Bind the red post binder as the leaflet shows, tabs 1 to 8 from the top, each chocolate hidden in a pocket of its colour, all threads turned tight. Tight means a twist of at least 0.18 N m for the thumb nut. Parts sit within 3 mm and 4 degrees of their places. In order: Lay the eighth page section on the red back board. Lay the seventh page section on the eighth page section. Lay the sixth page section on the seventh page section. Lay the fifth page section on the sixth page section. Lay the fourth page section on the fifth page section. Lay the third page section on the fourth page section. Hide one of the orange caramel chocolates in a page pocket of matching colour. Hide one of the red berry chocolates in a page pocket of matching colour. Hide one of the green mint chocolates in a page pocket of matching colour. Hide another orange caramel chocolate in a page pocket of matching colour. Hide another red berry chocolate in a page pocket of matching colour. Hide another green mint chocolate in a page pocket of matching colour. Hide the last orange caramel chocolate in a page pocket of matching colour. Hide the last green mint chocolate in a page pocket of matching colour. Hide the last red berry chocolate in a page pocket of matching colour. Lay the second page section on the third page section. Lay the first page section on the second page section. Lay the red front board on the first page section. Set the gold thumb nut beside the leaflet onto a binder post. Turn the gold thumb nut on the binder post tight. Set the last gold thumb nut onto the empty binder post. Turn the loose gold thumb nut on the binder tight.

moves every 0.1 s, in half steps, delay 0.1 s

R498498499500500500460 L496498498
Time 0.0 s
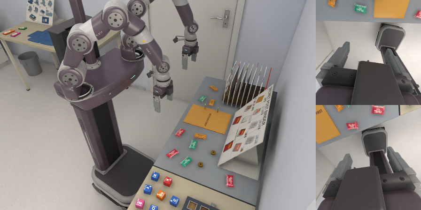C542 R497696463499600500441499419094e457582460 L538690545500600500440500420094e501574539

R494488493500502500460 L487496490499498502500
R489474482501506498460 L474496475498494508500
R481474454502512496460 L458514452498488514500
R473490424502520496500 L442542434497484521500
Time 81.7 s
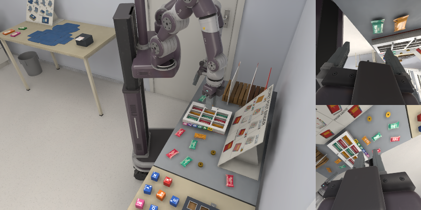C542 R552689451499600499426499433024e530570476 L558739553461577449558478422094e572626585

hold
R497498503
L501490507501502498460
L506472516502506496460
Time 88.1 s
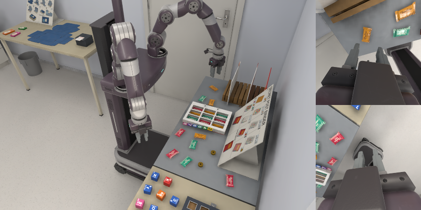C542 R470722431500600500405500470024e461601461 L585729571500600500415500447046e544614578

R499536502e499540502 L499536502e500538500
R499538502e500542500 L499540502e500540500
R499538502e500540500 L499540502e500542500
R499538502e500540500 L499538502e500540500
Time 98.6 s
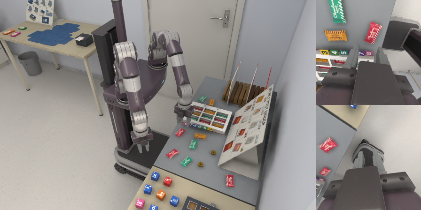C542 R470740431500600500405500470024e461621463 L523744476500600501417500556046e508644528

L487520494
L497504501499502502500
hold
hold
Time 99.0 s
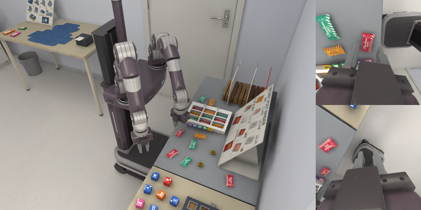C542 R470740431500600501405500470024e461621463 L519748473500600500426500567046e507647526

hold
hold
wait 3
L502512501
L503528499498496499500
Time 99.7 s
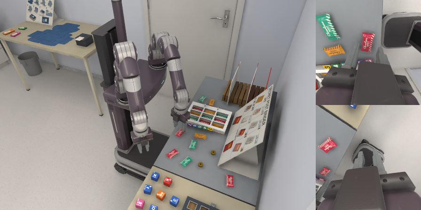C542 R470740431500600501405500470024e461621463 L520748474500600500426500567046e507647526

L503534499
L500532500500498500500
L500526500
L499520502
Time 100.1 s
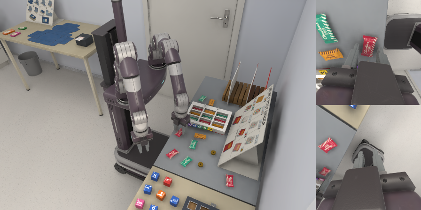C542 R470740431500600501405500470024e461621463 L520755473500600500424500566046e508652523

L499510502
hold
hold
L499500502500500500483
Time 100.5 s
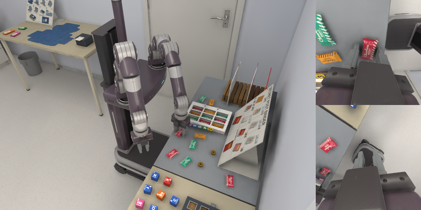C542 R470740431500600500405500470024e461621463 L520758473500600500424500565046e508653522

L499498502
hold
hold
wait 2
L500474504
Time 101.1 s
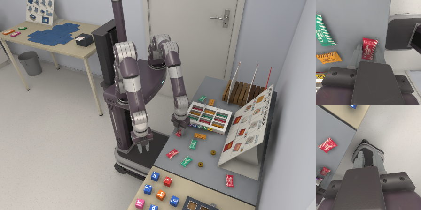C542 R470740431500600501405500470024e461621463 L520758473500600500424500565032e508653522

L503452508500494500500
L516448527500468500500
L532458550500442500500
L541472563502430501500
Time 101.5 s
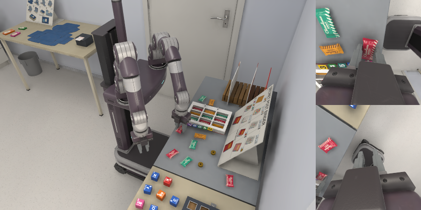C542 R470740431500600501405500470024e461621463 L522750475500600499418500557032e508647526

L542484566502426501500
L542490566503424499500
L543492568503422499500
L543494568501424498500
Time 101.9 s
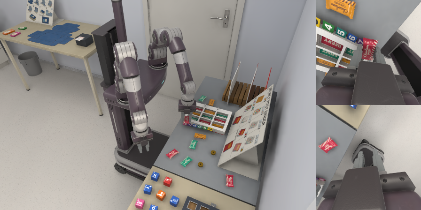C542 R470740431500600501405500470024e461621463 L530746487500600499401500512032e513640535

L543494568501424498500
L543494568502424501500
L544496567502424501500
L542498566501426498500
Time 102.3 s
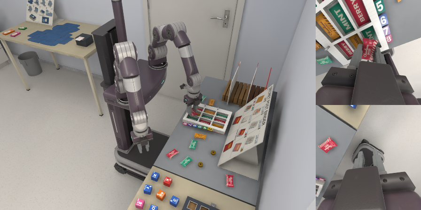C542 R470740431500600501405500470024e461621463 L541745503500600500414500449032e518635543

L538500561501432498500
L527508546500450500500
L518516528500468500500
L509512515501484498500
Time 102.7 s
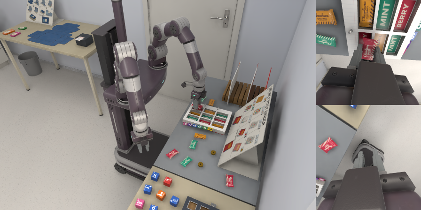C542 R470740431500600501405500470024e461621463 L549746515500600500448500415032e523633549

hold
L498498504500500500500
hold
hold
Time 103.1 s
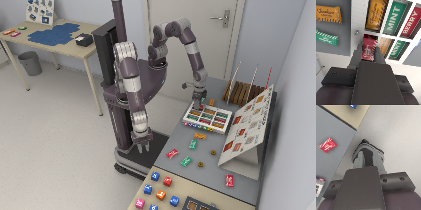C542 R470740431500600501405500470024e461621463 L550747517501600500454500411032e524634549

L500508500
L500516500
L499514502
L499508502
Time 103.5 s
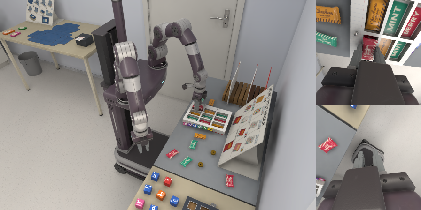C542 R470740431500600501405500470024e461621463 L550749517500600500454500411032e525635548

hold
hold
hold
R513482506500504500522 L499498502500500500514
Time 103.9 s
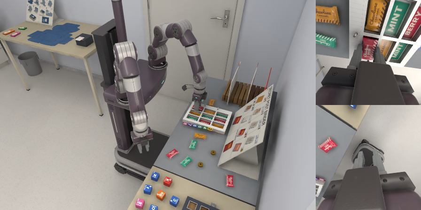C542 R470740431500600501405500470024e461621463 L550750517500600500454500411032e525636547

R532468512500510500500 L499494502
R562478522500518500500 L500472504
R591496531500528500500 L501452512500498500500
R605506535501532498500 L512454545500484500500
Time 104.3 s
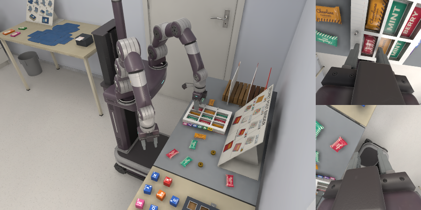C542 R480736434499600500402499481046e464619467 L550746517500600500454500411046e524635549

R610510538501534498500 L523464583500470500500
R612512538499534497500 L531482611500464500500
R612514538499534497500 L533496619500460500500
R610516538502534496500 L533500619502458501500
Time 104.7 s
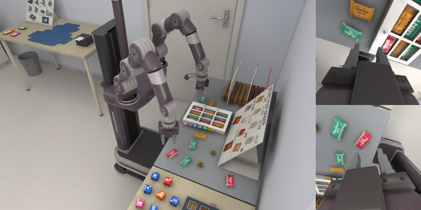C542 R504739441499600500400499506046e478623470 L556740536500600499475500403046e524627560

R610516538502534496500 L534498621502458501500
R605518535499532497500 L533500619502460501500
R596520531499528497500 L530502613502462501500
R569526523502520496500 L523500588503470499500
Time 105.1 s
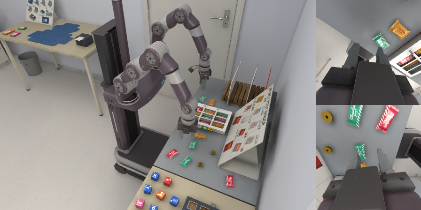C542 R528743449499600499405499531046e492630473 L564741561499600499506499400046e528625574

R536530512502512496500 L514500561503478499500
R514520504 L506500531
hold
L499498502
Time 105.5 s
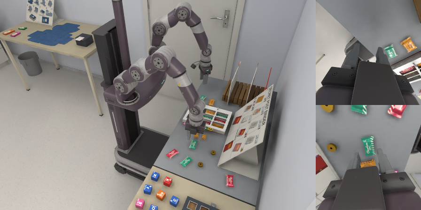C542 R536748451500600500408500538046e499636474 L567741572499600499519499402046e530625581

hold
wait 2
R498500499 L498500499
hold
hold
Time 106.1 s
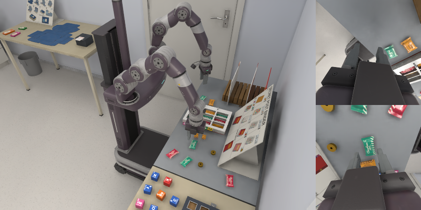C542 R536748451500600500408500538046e499636474 L567741572500600500519500402046e530625580

hold
R496514500
R494528499
R494536499
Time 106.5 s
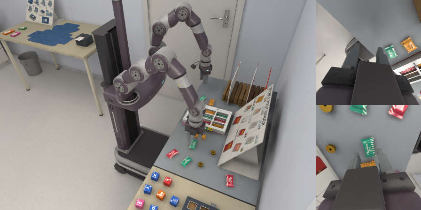C542 R535749451500600500407500538046e500636473 L567741572500600500519500402046e530625580

R496534500
R496528500
R498518499
R498510499
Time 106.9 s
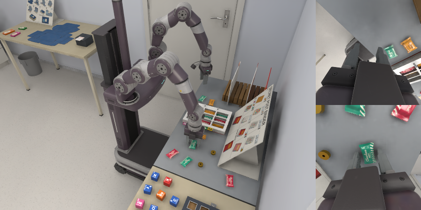C542 R535758451500600500407500538046e502641471 L567741572500600500519500402046e530625580

hold
hold
hold
R499498502500500500483
hold
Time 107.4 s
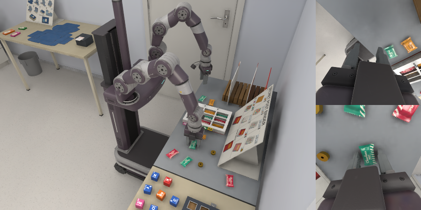C542 R535758450500600500407500538046e503642470 L567741572500600500519500402046e530625580

hold
hold
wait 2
R499474502
R501452507500494500500
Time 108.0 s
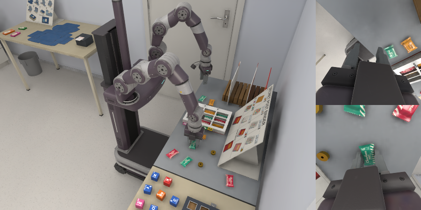C542 R535758451500600500408500538032e503642471 L567741572500600500519500402046e530625580

R515450533500470500500
R533460562500444500500
R542474576500432500500
R546484583500426500500
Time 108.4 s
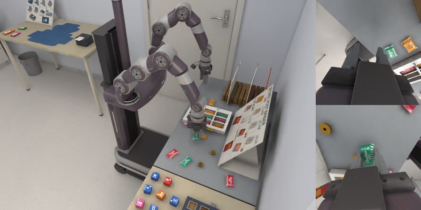C542 R540748460500600500400500509032e501636477 L567741572500600500519500402046e530625580

R547490583500426500500
R549492584500426500500 L498498499
R547492585500426500500
R547492585500424500500
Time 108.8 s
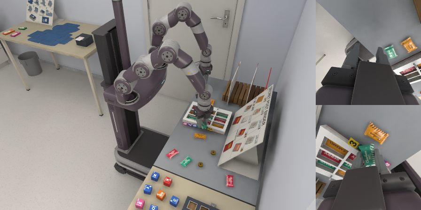C542 R551746478500600499411499455032e506636489 L567741572500600500519500402046e530625580

R545494584502426501500
R541496578503434499500
R531508556501450498500
R519516535501470498500
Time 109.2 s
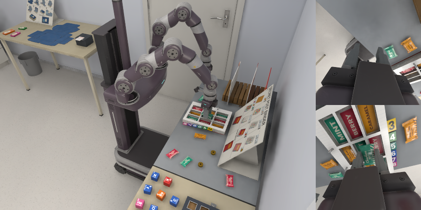C542 R560745495500600499445499416032e511639499 L567741572500600500519500402046e530625580

R508512517503486499500
R501504503501496498500
R498500499
R498498499500500500500
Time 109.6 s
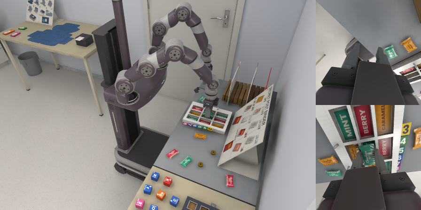C542 R562748498500600500454500411032e513642501 L567741572500600500519500402046e530625580

hold
hold
R494510499
R490520498
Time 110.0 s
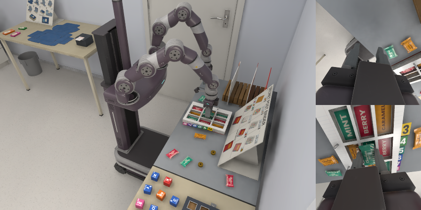C542 R562748498500600500454500411032e513642501 L567741572500600500519500402046e530625580

R491518496
R495510497
hold
hold
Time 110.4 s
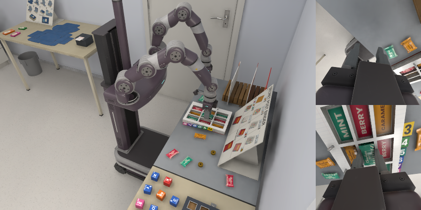C542 R561752498500600500454500411032e514643501 L567741572500600500519500402046e530625580

R498500499500500500514
hold
hold
hold
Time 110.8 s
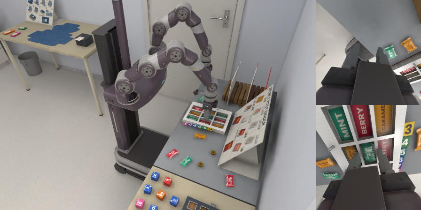C542 R561752498500600500454500411046e514643501 L567741572500600500519500402046e530625580

R498496499
R498476499
R496454494500498500500
R482450467500494500500
R470460436500490500500
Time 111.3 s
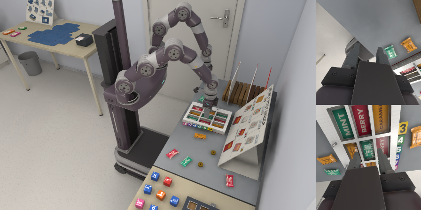C542 R561745496500600500455500411046e512640501 L567741572500600500519500402046e530625580

R459480411500488500500
R455498398500486500500
R453508397500486500500
R458514406497486501500
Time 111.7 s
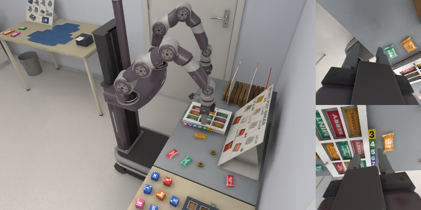C542 R552742477500600501464501407046e506635491 L567741572500600500519500402046e530625580

R470524436497490501500
R483530466
R492520488498498499500
hold
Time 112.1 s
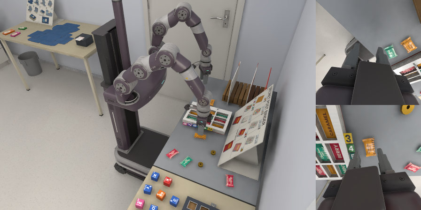C542 R547748465500600500469500405046e505637482 L567741572500600500519500402046e530625580

hold
hold
R498516499
R496532498
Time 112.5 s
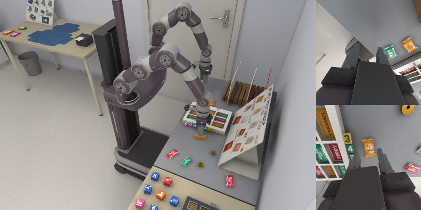C542 R547748465500600500470500405046e505637482 L567741572500600500519500402046e530625580

R495538497
R496536498500502500500
R496530500
R497522501
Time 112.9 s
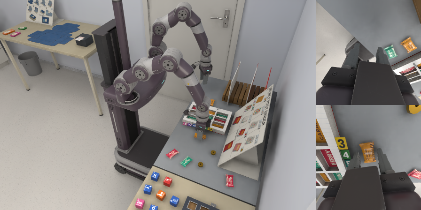C542 R546757465500600500469500405046e508642481 L567741572500600500519500402046e530625580

R497510501
hold
hold
R497500501500500500483
R497498501
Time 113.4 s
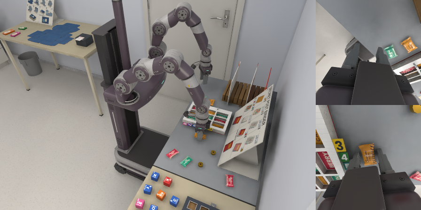C542 R546759465500600500469500405046e509644480 L567741572500600500519500402046e530625580

hold
hold
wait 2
R499472502
R498448510
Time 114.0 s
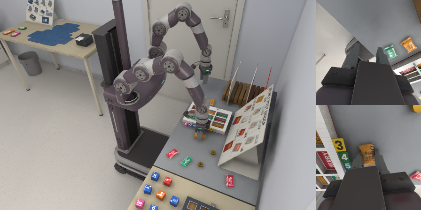C542 R546759465500600500469500405032e509644480 L567741572500600500519500402046e530625580

R493444545500504500500
R492452584502510501500
R494472609502514501500
R495490621502514501500
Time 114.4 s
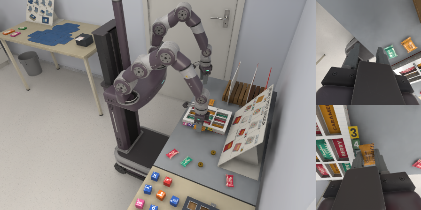C542 R545748474500600500466500406032e505635487 L567741572500600500519500402046e530625580

R495494621502512501500
R496492610500512500500
R493504583502510501500
R495516550502506501500
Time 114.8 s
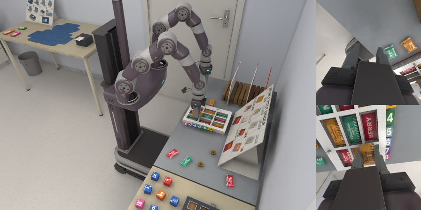C542 R545746500500600499457499410032e504632503 L567741572500600500519500402046e530625580

R498514523
hold
hold
hold
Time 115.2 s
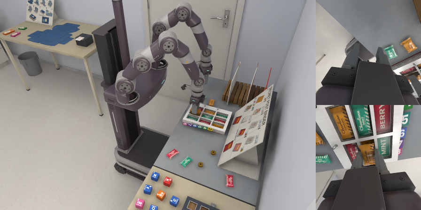C542 R544748507499600499454499411032e505633506 L567741572500600500519500402046e530625580

R496506498
R496514498
R498514499
R498508499
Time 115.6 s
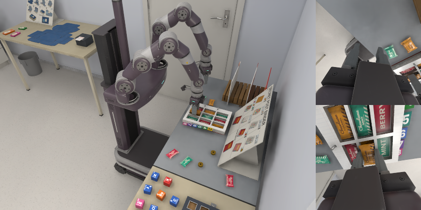C542 R544750506499600500454499411032e506634506 L567741572500600500519500402046e530625580

hold
hold
hold
R498498499500500500514
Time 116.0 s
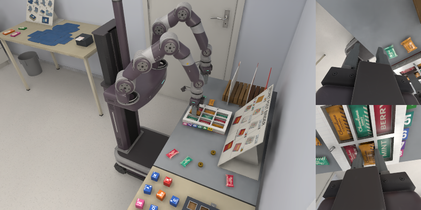C542 R544751506499600500454499411032e507635506 L567741572500600500519500402046e530625580

hold
hold
hold
R498486499
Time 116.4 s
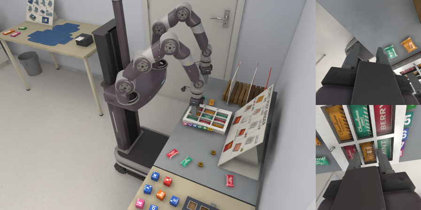C542 R544751506499600500454499411046e507635506 L567741572500600500519500402046e530625580

R498462499
R485450480500490500500
R468452446500474500500
R453468415500462500500
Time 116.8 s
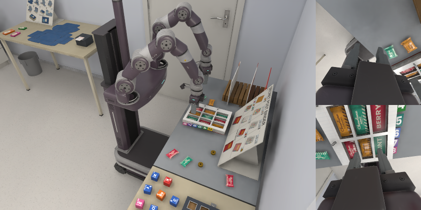C542 R542743503499600500460499409046e503631505 L567741572500600500519500402046e530625580

R446490398498454499500
R442500392498450499500
R440502391497450501500
R438502390497450501500
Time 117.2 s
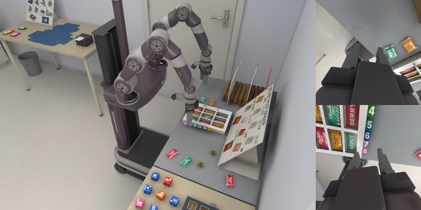C542 R532741484501600500488500401046e495625494 L567741572500600500519500402046e530626580

R439504393497452501500
R439506393497452501500
R440506391497450501500
R443508394497452503500
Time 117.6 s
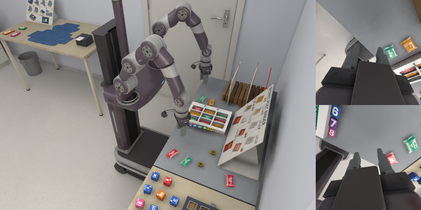C542 R518742458501600501530501405046e488625480 L567741572500600500519500402046e530625580

R443510399497454503500
R453516417497462501500
R468526446497476501500
R482524472497486501500
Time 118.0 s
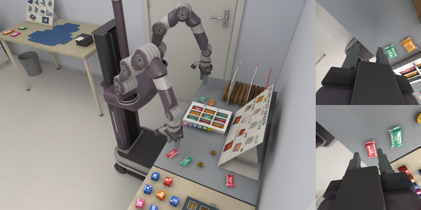C542 R507745439501600501558501418046e483628467 L567741572500600500519500402046e530625580

R493512490
hold
hold
R497514501
